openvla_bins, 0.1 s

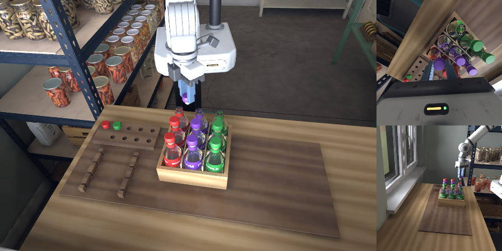R -3 -89 731, 5 69 72, 57 58 -59, 28. Camera 702, -5 -68 -73

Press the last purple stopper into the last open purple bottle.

134 131 130 128 128 128 0
